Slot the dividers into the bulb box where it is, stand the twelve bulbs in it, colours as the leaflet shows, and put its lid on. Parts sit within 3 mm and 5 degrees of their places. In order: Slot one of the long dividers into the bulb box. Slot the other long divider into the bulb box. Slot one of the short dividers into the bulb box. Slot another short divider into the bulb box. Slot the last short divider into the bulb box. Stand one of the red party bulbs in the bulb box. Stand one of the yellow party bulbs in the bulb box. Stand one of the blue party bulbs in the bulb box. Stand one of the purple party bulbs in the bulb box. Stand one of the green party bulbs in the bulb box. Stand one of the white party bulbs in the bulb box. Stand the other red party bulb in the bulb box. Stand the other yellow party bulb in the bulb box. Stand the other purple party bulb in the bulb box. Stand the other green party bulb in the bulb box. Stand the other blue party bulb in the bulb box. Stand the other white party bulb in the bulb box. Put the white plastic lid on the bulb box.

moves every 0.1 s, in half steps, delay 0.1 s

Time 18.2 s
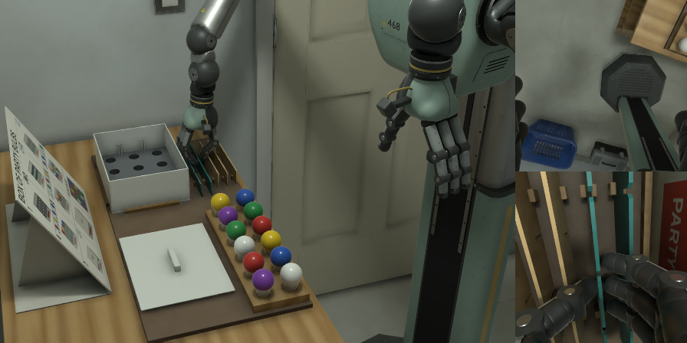C531 R466740674490599497406489468005t500488645i523511646m500511646r477511646e505613718 L564642496500600500445500584126t500576645i523426647m500426647r477426647e636562479

Rt500504500
Rt500504500i500496500m500496500r500496500
R502498499t500501500i500498500m500498500r500501500
Rt500508496i500497498m500496498r500496498
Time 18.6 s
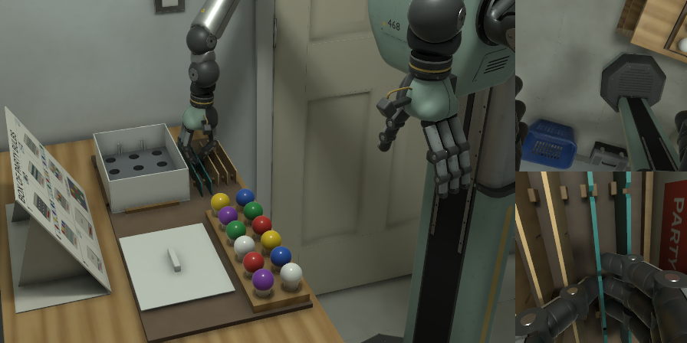C531 R466740674490599497406489468000t500490645i523508647m500508647r477508647e505613718 L564642496500600500445500584126t500576645i523426647m500426647r477426647e636562479

Rt500516491i500492496m500492496r500492496
Rt500522488i500489495m500489495r500488495
R503496501
R503484501m500489495
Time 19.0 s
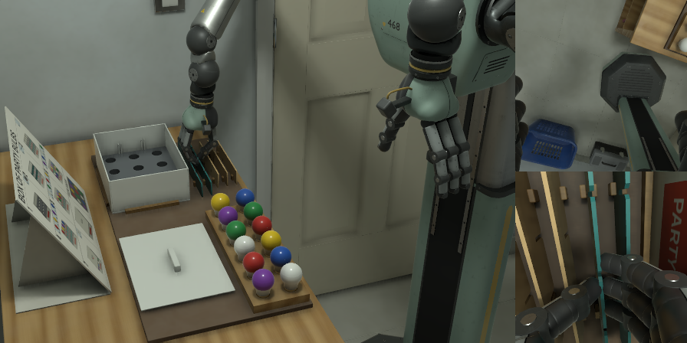C531 R466740674490599497406489468000t500492644i523507646m500507646r477507646e505613718 L564642496500600500445500584126t500576645i523426647m500426647r477426647e636562479

R502466499i500489495
R503444498
R502428499501500497500
R495414496502496492500
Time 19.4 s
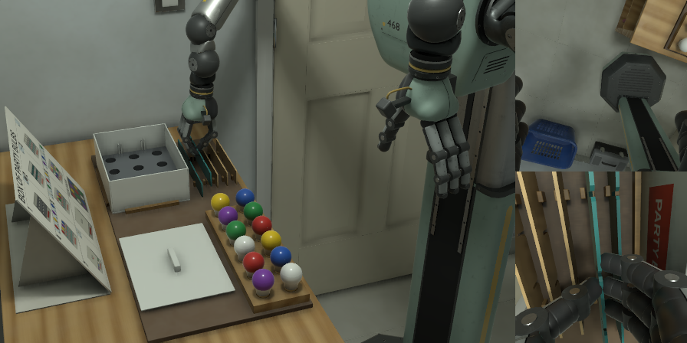C531 R466731674490599497406489467000t500492644i523507646m500507646r477507646e509612722 L564642496500600500445500584126t500576645i523426647m500426647r477426647e636562479

R485412491503492486500
R455436482509488480500
R425466472511484474500 L502500499
R407486463512480471500
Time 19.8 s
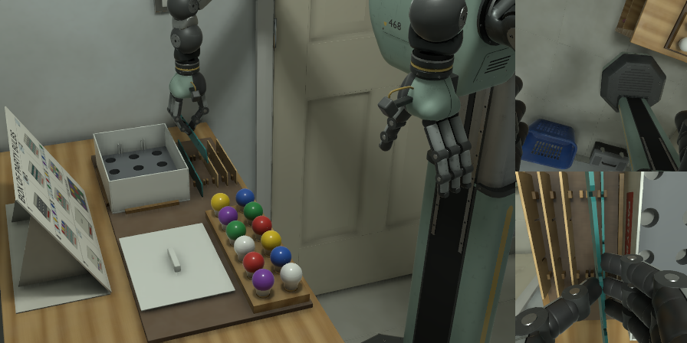C531 R457716671504600502409504459000t500492644i523507646m500507646r477507646e501610715 L565642496500600500445500584126t500576645i523426647m500426647r477426647e635562479

R405496464515480471500
R413500465515482476500
R429500472514486481500
R446496480510488486500e449516366
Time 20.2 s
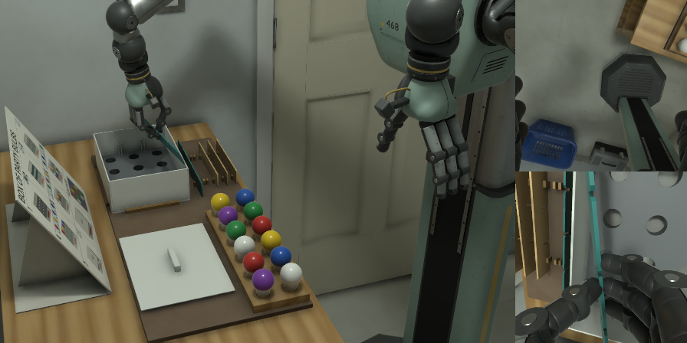C531 R440716665521597512417524450000t500492644i523507646m500507646r477507646e483610692 L564642496500600500445500584126t500576645i523426647m500426647r477426647e636562479

R462494486507492493500e468514395
R480496494503496498500e484508439
R496500498502498499500e496508472
Re500504488
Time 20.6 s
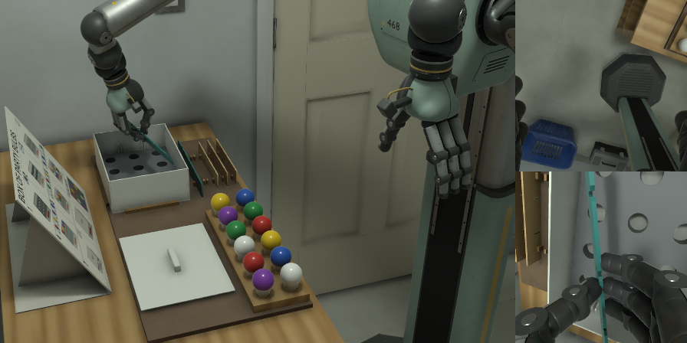C531 R433716662527595517421532447000t500492644i523507646m500507646r477507646e476613670 L565643496500600500445500584126t500576645i523426647m500426647r477426647e636562479

hold
hold
R503498501
hold
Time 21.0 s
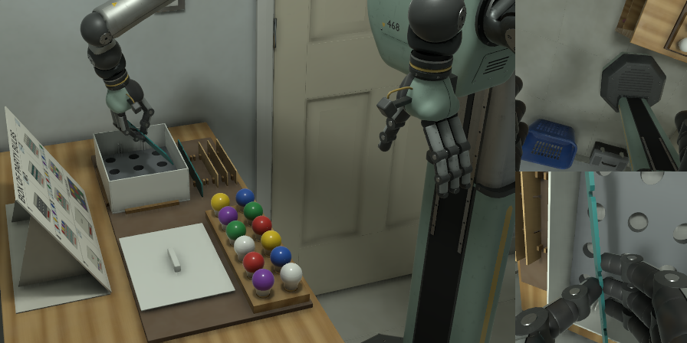C531 R433716662527595518421532447000t500492644i523507646m500507646r477507646e476613670 L564642496500600500445500584126t500576645i523426647m500426647r477426647e636562479

R506502501499500503500
R507514500499500506500
R508524502
R507532503499502503500
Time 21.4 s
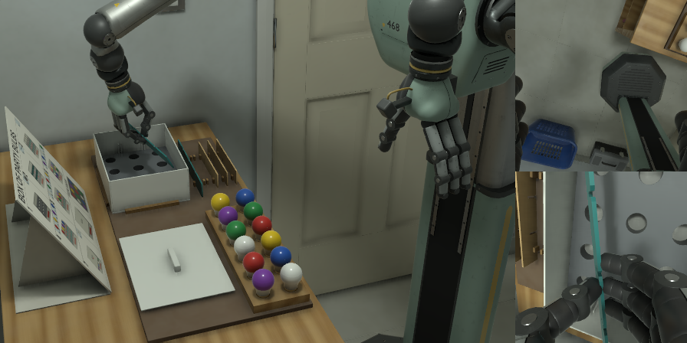C531 R433719662524595517421530447000t500492644i523507646m500507646r477507646e476614672 L564642496500600500445500584126t500576645i523426647m500426647r477426647e636562479

R503532501499510503500
R502522503500518500500
R503512505500524500500
R504508507500526500500
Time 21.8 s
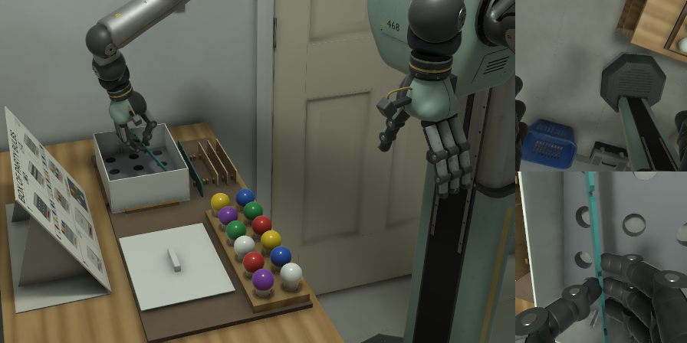C531 R433724662526596515416530455000t500492644i523507646m500507646r477507646e477618671 L564642496500600500445500584126t500576645i523426647m500426647r477426647e636562479

R503504505498522501500
R503502505498516501500
R502502503500510500500
R503500501
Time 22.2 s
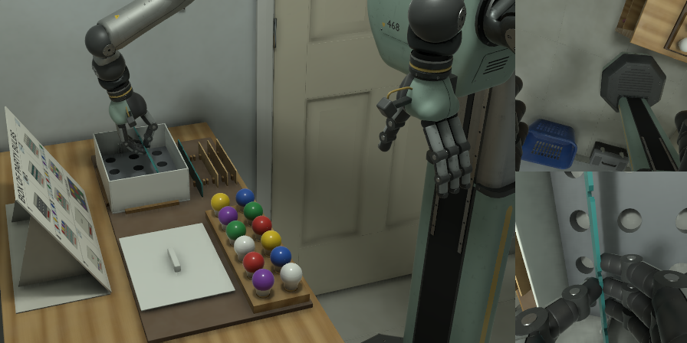C531 R434726663527596510410529468000t500492644i523507646m500507646r477507646e477620671 L564642496500600500445500584126t500576645i523426647m500426647r477426647e636562479

hold
hold
hold
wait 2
R506496501
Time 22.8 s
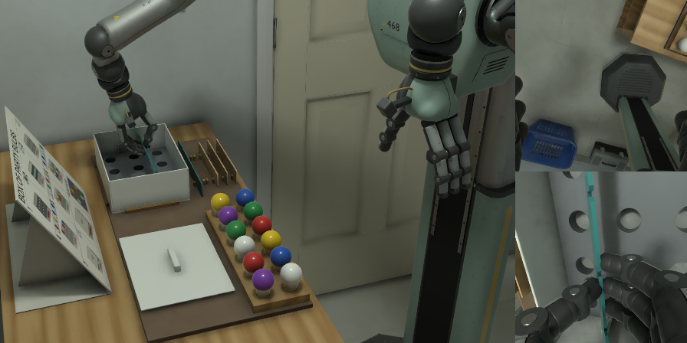C531 R434726663528596510410529468000t500492644i523507646m500507646r477507646e477620670 L564642496500600500445500584126t500576645i523426647m500426647r477426647e636562479

hold
hold
Rt500519489
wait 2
R504502500501502502500
R504506500501504502500
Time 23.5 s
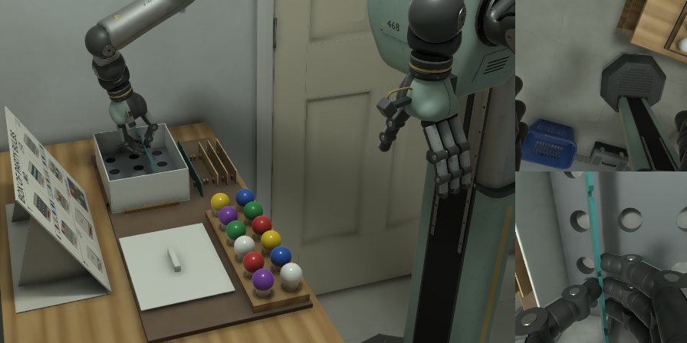C531 R434726664528596511410529468000t500492644i523507646m500507646r477507646e477620671 L564642496500600500445500584126t500576645i523426647m500426647r477426647e636562479

R506508501
R506508501
R503504501
R501502497
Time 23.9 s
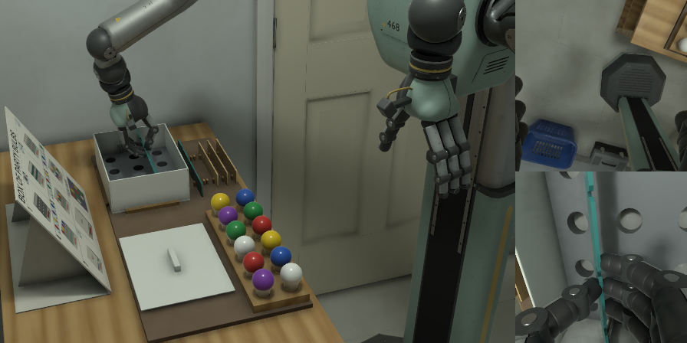C531 R434728663527596511409529470000t500492644i523507646m500507646r477507646e477621671 L564642496500600500445500584126t500576645i523426647m500426647r477426647e636562479

R499502498
R500504500
R507504503497500509500
R515500505492500522500
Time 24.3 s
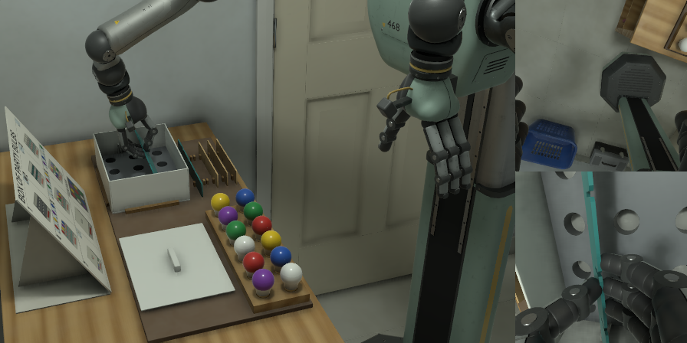C531 R433729663527596510409529470000t500492644i523507646m500507646r477507646e477622669 L564642496500600500445500584126t500576645i523426647m500426647r477426647e636562479

R519498507491500530500t500518490m500488494r500488494
R524500508488500534500
R523502506488500534500
R520502506489500531500
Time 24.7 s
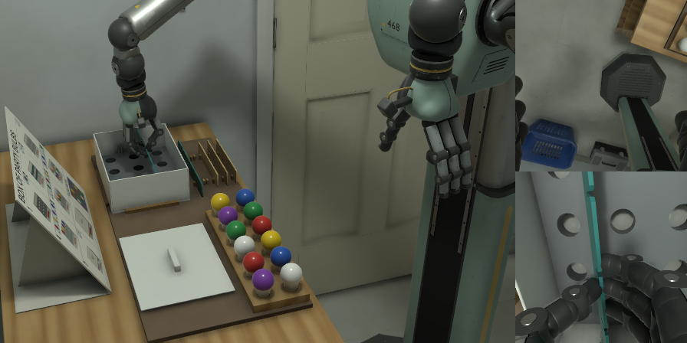C531 R436728664508600504406509468000t500492644i523507646m500507646r477507646e485617693 L565642496500600500445500584126t500576645i523426647m500426647r477426647e636562479

R513498501492502522500
R507496500495502510500
R504498500498500504500
R503498501
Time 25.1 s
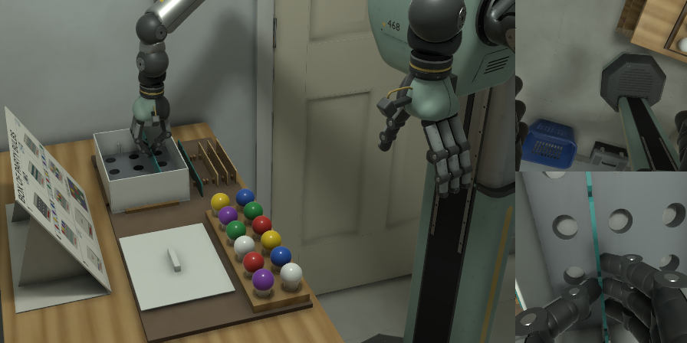C531 R438729665491600498405491469000t500492644i523507646m500507646r477507646e493616705 L564642496500600500445500584126t500576645i523426647m500426647r477426647e636562479

hold
R503504501
R503516501501500497500
R501524502502500496500
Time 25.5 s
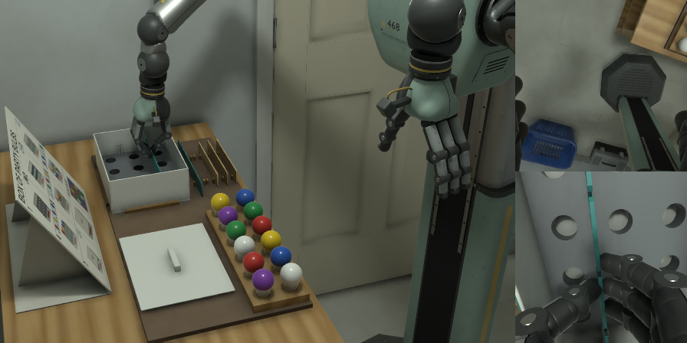C531 R438730665491600498405491468000t500492644i523507646m500507646r477507646e493616705 L564642496500600500445500584126t500576645i523426647m500426647r477426647e636562479

R500524500
R503516501502500499500
R503506501
hold
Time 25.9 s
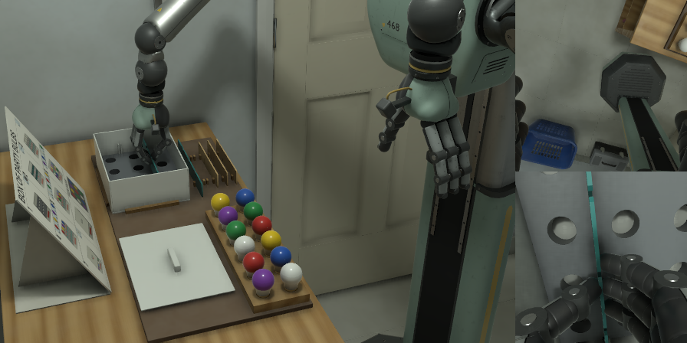C531 R438735665493600500405494468000t500492644i523506646m500507646r477507646e490618702 L564642496500600500445500584126t500576645i523426647m500426647r477426647e636562479

hold
hold
R503500501t500510496i500495498m500494498r500494498
Rt500499500i500499500m500499500r500499500
Ri500501500m500501500r500501500
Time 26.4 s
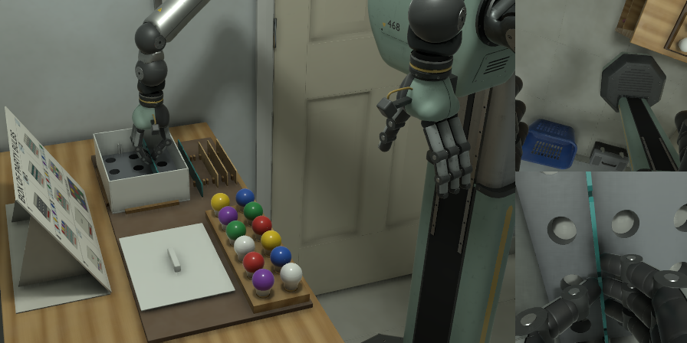C531 R438735665493600500405494468000t500491644i523507646m500507646r477507646e490618702 L564642496500600500445500584126t500576645i523426647m500426647r477426647e636562479

hold
Rt500500499i500501500m500501500r500501500
Rt500499500i500501500m500501500r500501500
Rt500497500i500503500m500503500r500503500
Rt500497500
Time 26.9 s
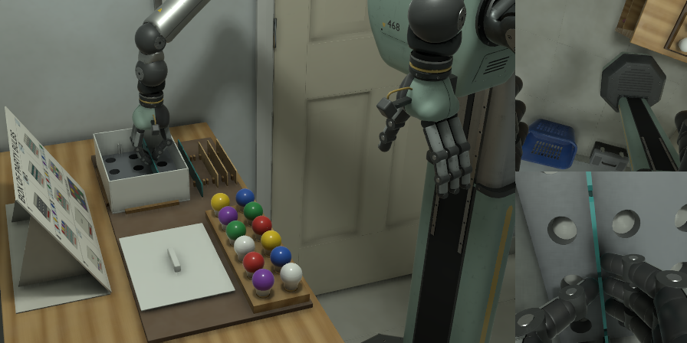C531 R438735665494600500405494468002t500489644i523509646m500509646r477509646e490618702 L564642496500600500445500584126t500576645i523426647m500426647r477426647e636562479

hold
Rt500498500i500502500m500502500r500502500
R502486499i500502500m500502500
R502464499
R514446503498500504500t500499501i500502501
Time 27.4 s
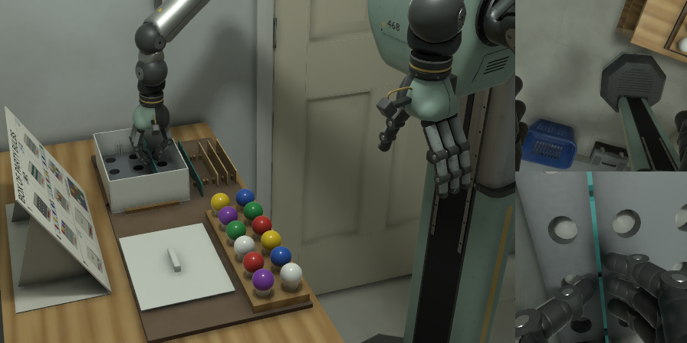C531 R438733665494600500405494468008t500486644i523512646m500512646r477512646e491617703 L564642496500600500445500584126t500576645i523426647m500426647r477426647e636562479

R534434509495500510500
R558446520493500519500r500501500
R583476530491500527500
R593502533487498532500
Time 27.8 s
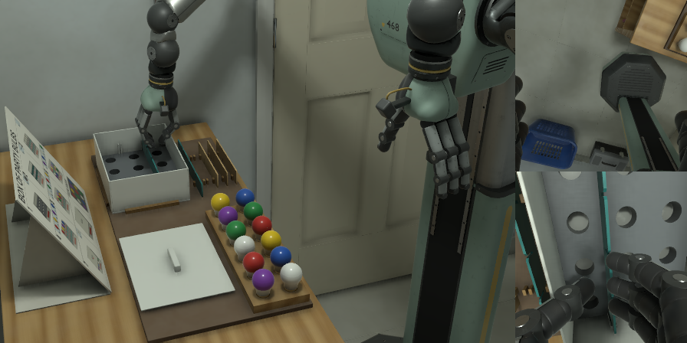C531 R446722668483598496407482469010t500485645i523514647m500513646r477513646e506612720 L564642496500600500445500584126t500576645i523426647m500426647r477426647e636562479

R589522531486498530500
R567532523491500523500
R533534510496500512500
R511530502
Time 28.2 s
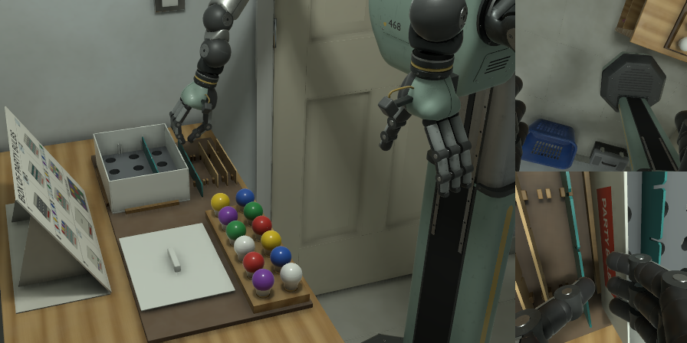C531 R461726673465593489412464470010t500485645i523514647m500513646r477513646e519608728 L565642496500600500445500584126t500576645i523426647m500426647r477426647e636562479

hold
R502502503
hold
hold
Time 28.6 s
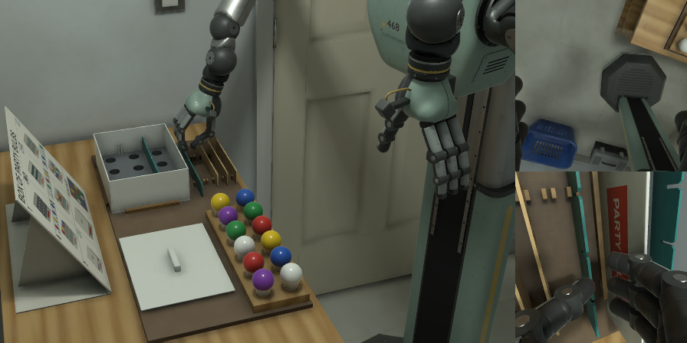C531 R462730673464593488412462470010t500485645i523514647m500513646r477513646e519609728 L564642496500600500445500584126t500576645i523426647m500426647r477426647e635562479

hold
hold
R500500496
hold
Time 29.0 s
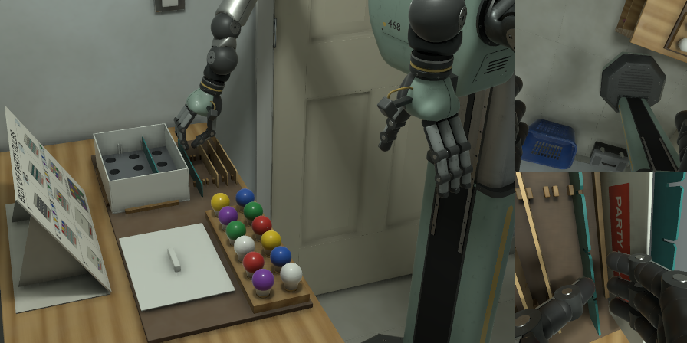C531 R462730673464593488412462470010t500485645i523514647m500513646r477513646e519609728 L565642496500600500445500584126t500576645i523426647m500426647r477426647e636562479

hold
hold
R502516499
R502534499
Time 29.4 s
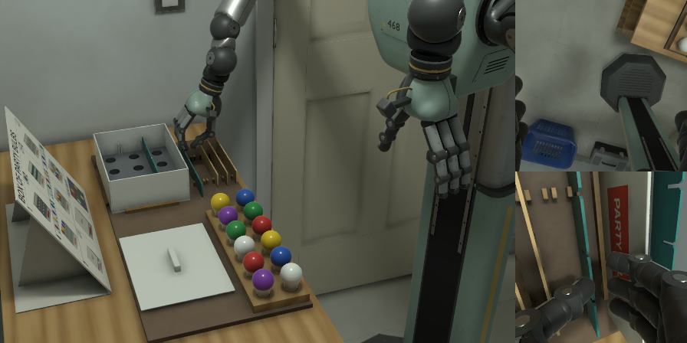C531 R462730673464593488412462470010t500485645i523514647m500513646r477513646e518609728 L564642496500600500445500584126t500576645i523426647m500426647r477426647e636562479

R501540497
R501538497
R501530497
R503520501
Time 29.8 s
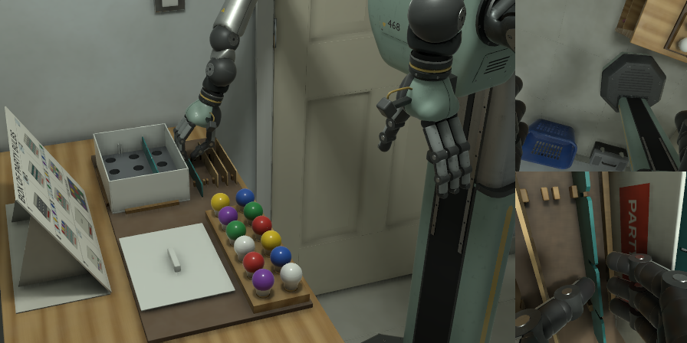C531 R462738672464593488412462470010t500485645i523514647m500513646r477513646e513612724 L564642496500600500445500584126t500576645i523426647m500426647r477426647e636562479

R503508501
R503502501
hold
Rt500502500i500498500m500499501r500499501
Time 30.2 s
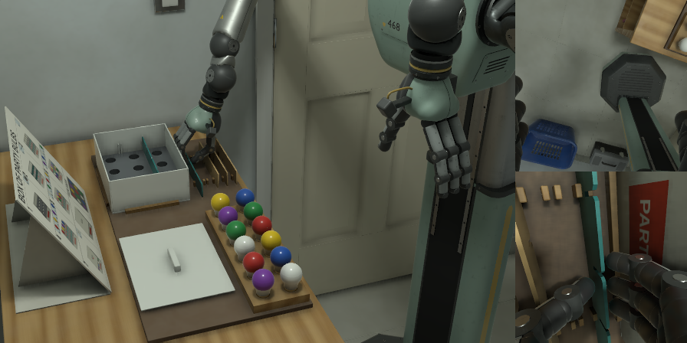C531 R462741672464593488412462470010t500485645i523514647m500513646r477513646e511613723 L564642496500600500445500584126t500576645i523426647m500426647r477426647e636562479

Rt500505500i500494500m500496501r500496501
Rt500505500r500495500
Rt500505500i500494500m500494500r500494500
R503496501t500506500i500494500m500494500r500494500
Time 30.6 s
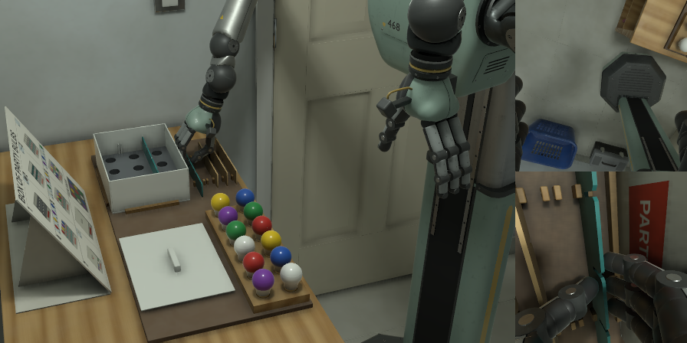C531 R461741672464593488412462470003t500489645i523509647m500510647r477510647e511613723 L564642496500600500445500584126t500576645i523426647m500426647r477426647e636562479

R503482501t500502499i500498499m500498499r500499499
R502466499t500510495i500495497m500495497r500496497
R503444501t500518490i500491495m500492495r500492495
R503424498499498503500t500523486i500488494m500489494r500489494
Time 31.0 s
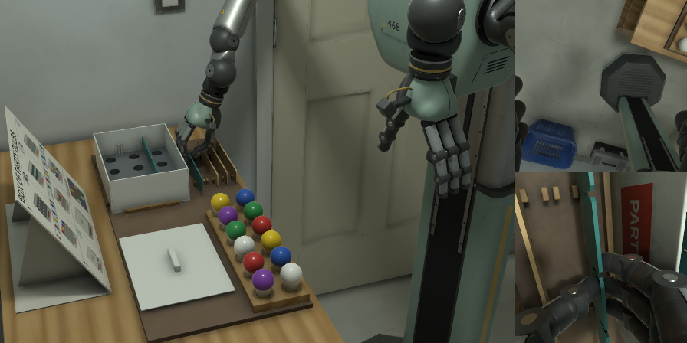C531 R462736672464593488412462470000t500491645i523507646m500507647r477508646e513612724 L564642496500600500445500584126t500576645i523426647m500426647r477426647e636562479

R502412499499496506500t500522487r500489495e562478534
R492412498497492507500t500521488
R458436487495486510500
R424470478493482514500m500489496
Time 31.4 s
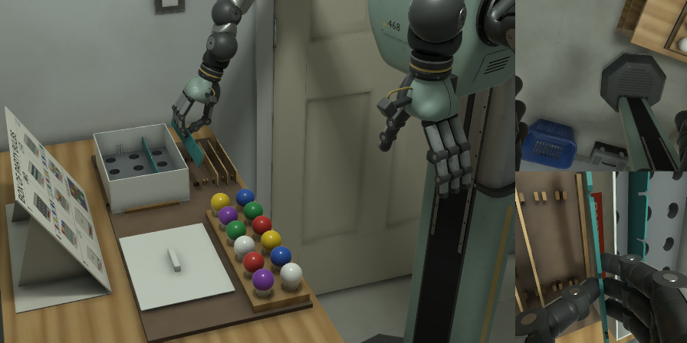C531 R458717671460590484417456466000t500492644i523506646m500507646r477507646e525607731 L565642496500600500445500584126t500576645i523426647m500426647r477426647e636562479

R403490472494482516500
R402498473494482516500
R407498474493484514500
R420498480493486514500
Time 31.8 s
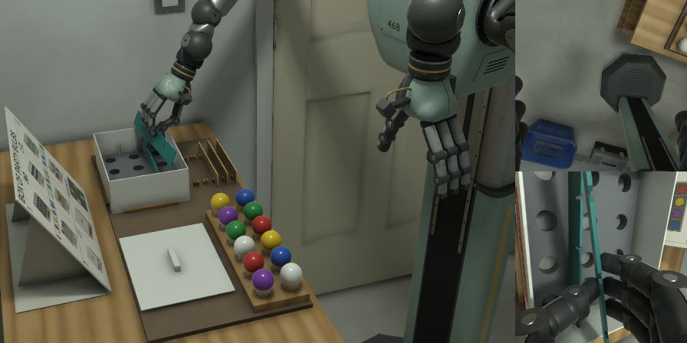C531 R438716665454585474426447459000t500492644i523506646m500507646r477507646e518609728 L564642496500600500445500584126t500576645i523426647m500426647r477426647e635562479

R443498485495488510500
R463498491495492508500
R484496494
hold
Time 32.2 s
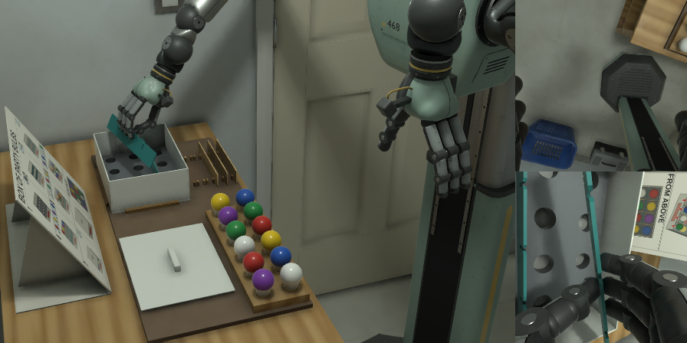C531 R427717662451580467433441456000t500492644i523506646m500507646r477507646e511611723 L564642496500600500445500584126t500576645i523426647m500426647r477426647e636562479

R502498499501500502500
hold
R503498498500500500500
R500504496501500494500
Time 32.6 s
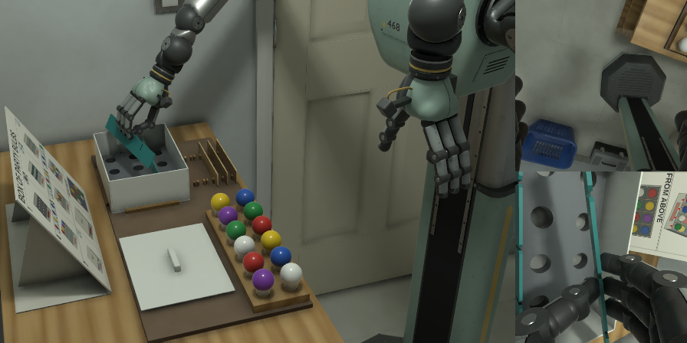C531 R426717662450580467433440455000t500492644i523506646m500507646r477507646e511612723 L564642496500600500445500584126t500576645i523426647m500426647r477426647e636562479

R498512494505502490500
R500526496505502492500
R501538497502502496500
R504534500500512500500
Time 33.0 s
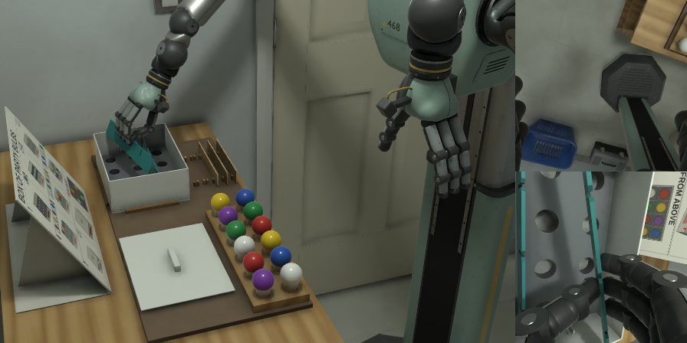C531 R426723661454584470429445455000t500492644i523506646m500507646r477507646e506614719 L564642496500600500445500584126t500576645i523426647m500426647r477426647e636562479

R508522497500522500500
R509512496500528500500
R508508495500528500500
R507506496500522500500
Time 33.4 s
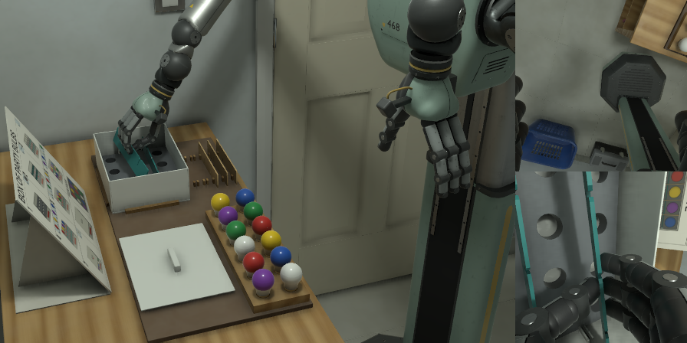C531 R427726661450584477423445467000t500492644i523506646m500507646r477507646e504615718 L564642496500600500445500584126t500576645i523426647m500426647r477426647e636562479

R503504498500514500500
hold
R504498500501502502500
hold
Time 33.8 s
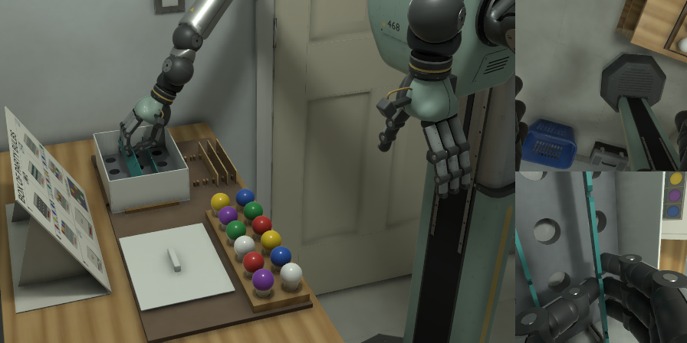C531 R427728660448584482420445474000t500492644i523506646m500507646r477507646e503616716 L564642496500600500445500584126t500576645i523426647m500426647r477426647e636562479

hold
R502500499m500489495r500490496
R502504499
R502506499
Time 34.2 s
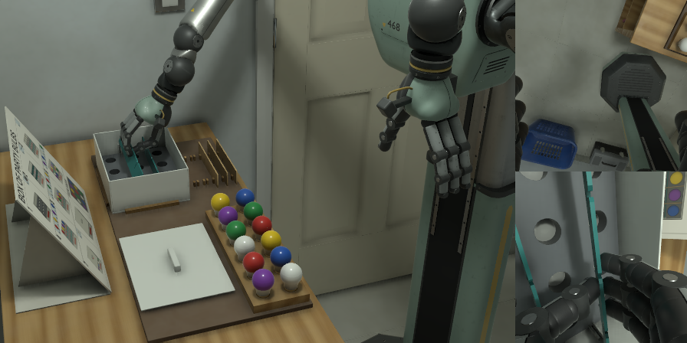C531 R427728660448584483421445474000t500492644i523506646m500507646r477507646e503616716 L564642496500600500445500584126t500576645i523426647m500426647r477426647e636562479

R502506499
R502504499
R506502501
R508500502
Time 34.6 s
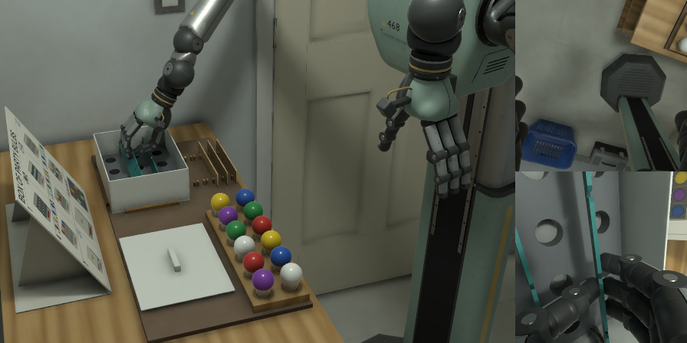C531 R427730660448584483420445474000t500492644i523506646m500507646r477507646e502617716 L564642496500600500445500584126t500576645i523426647m500426647r477426647e636562479

R507502500501500497500
R501500497505500485500
R491496494509500473500e467500467
R485496491511500465500e450496449
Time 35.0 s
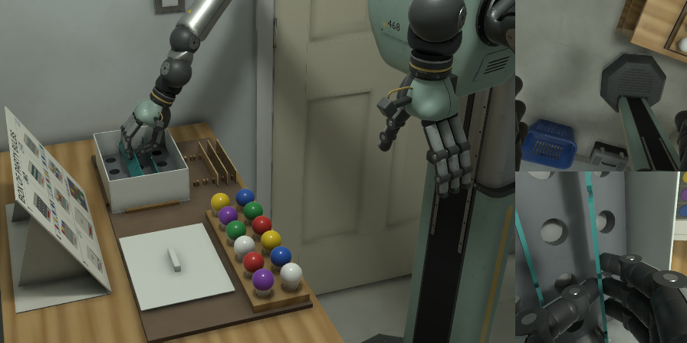C531 R427730660457589485415454472000t500492644i523506646m500507646r477507646e499616713 L565642496500600500445500584126t500576645i523426647m500426647r477426647e636562479

R483498492512500464500e447502439
R485500491512500466500
R488502493509500473500
R494498494505500485500
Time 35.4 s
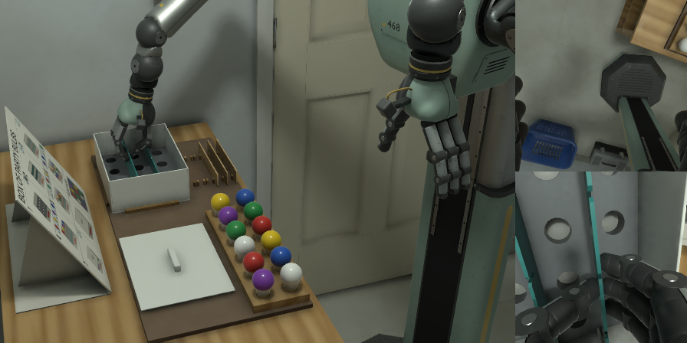C531 R424730660479598493407478470000t500492644i523506646m500507646r477507646e490617701 L564642496500600500445500584126t500576645i523426647m500426647r477426647e636562479

hold
hold
R503496498500500500500
hold
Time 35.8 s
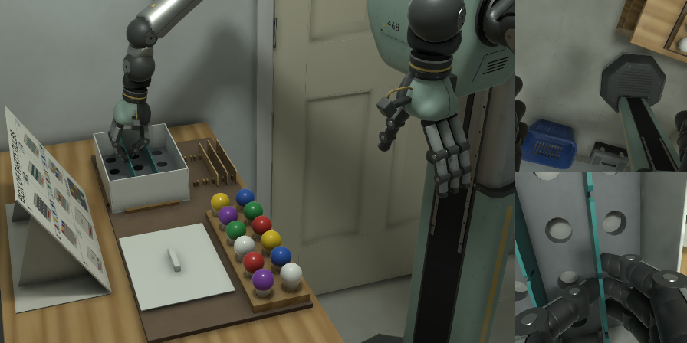C531 R424730659481598494407480470000t500492644i523506646m500507646r477507646e489617700 L564642496500600500445500584126t500576645i523426647m500426647r477426647e636562479

R501510497502500496500
R500520500504500495500
R500522500502500496500
R501520502
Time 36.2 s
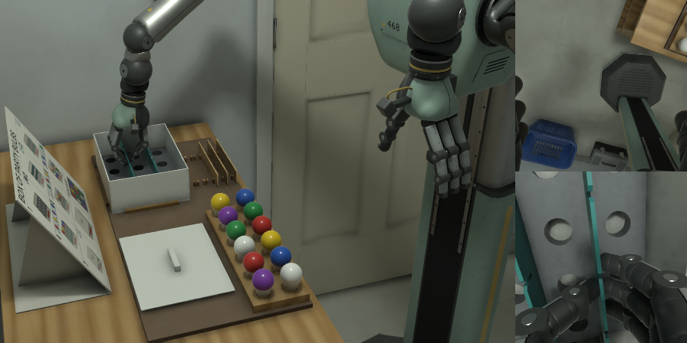C531 R423734659484599495406484469000t500492644i523506646m500507646r477507646e487619696 L564642496500600500445500584126t500576645i523426647m500426647r477426647e636562479

hold
hold
R503498501
hold
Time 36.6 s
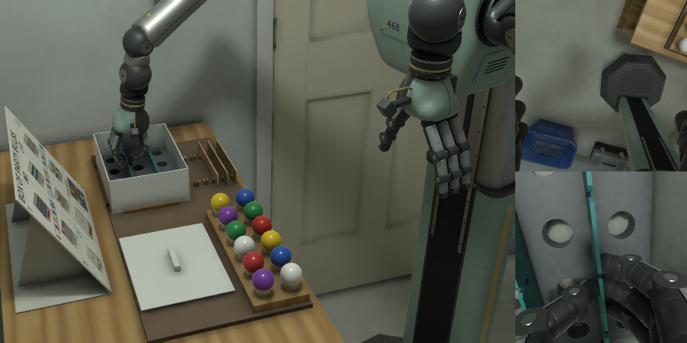C531 R423735660485599495406484469000t500492644i523506646m500507646r477507646e486620695 L564642496500600500445500584126t500576645i523426647m500426647r477426647e636562479

Rt500516491i500491496m500492496r500493497
Rt500506498i500497499m500497499r500497499
Rt500499500i500501500m500501500r500501500
hold
Rt500499500i500501500r500501500
Rm500501500
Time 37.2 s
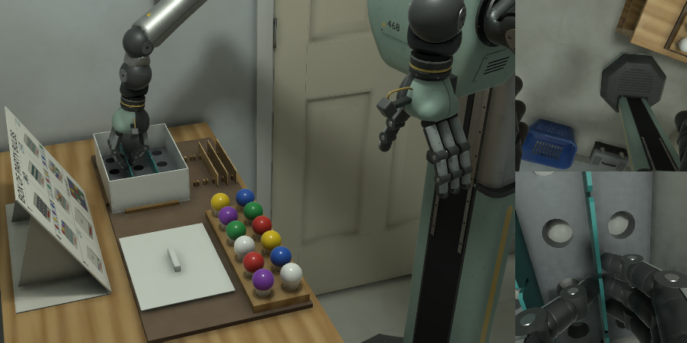C531 R423735660484599495406484469001t500490645i523508646m500508647r477509646e487620695 L564642496500600500445500584126t500576645i523426647m500426647r477426647e636562479

Rt500498500i500502500m500502500r500502500
Rm500503500
Rt500498500m500502500
Ri500502500m500502500
R503494501t500499500i500502500r500501500
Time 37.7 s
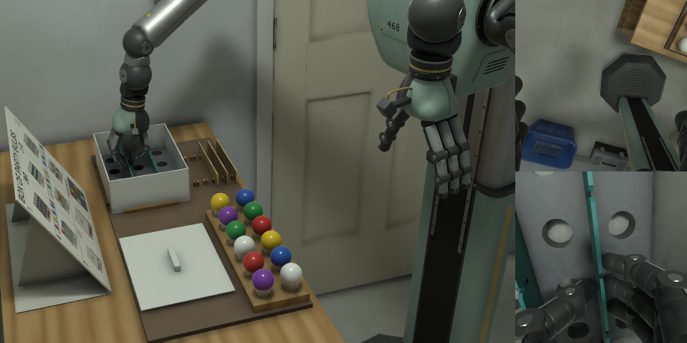C531 R423736660484599495406484469005t500488645i523510646m500511647r477511646e486620695 L564642496500600500445500584126t500576645i523426647m500426647r477426647e636562479

R502476499t500499500i500502500
R504454500t500499500
R520436506501500497500
R541434516
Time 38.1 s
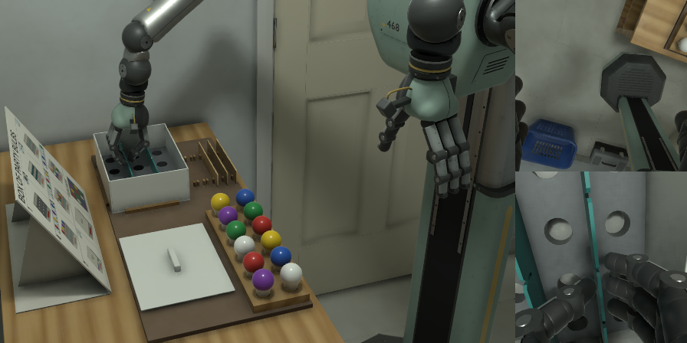C531 R423731659484599495406484469007t500487645i523512646m500512647r477511646e487618698 L564642496500600500445500584126t500576645i523426647m500426647r477426647e636562479

R570454527501500497500
R594484535501500494500
R603498538
R601500539501498494500
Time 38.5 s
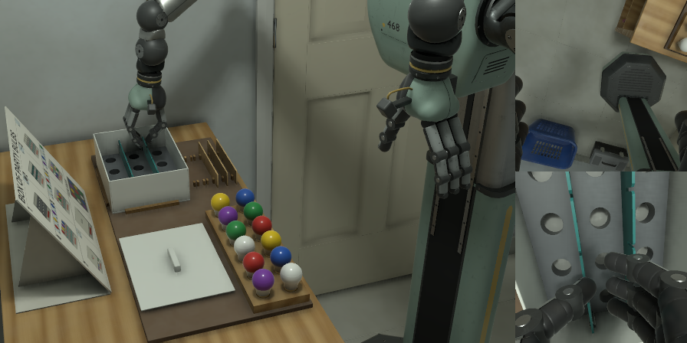C531 R440721666487599496406487469007t500487645i523512647m500512647r477512646e500613714 L565642496500600500445500584126t500576645i523426647m500426647r477426647e636562479

R603502538501498494500
R602504536501500494500
R594516535501500494500
R579528530
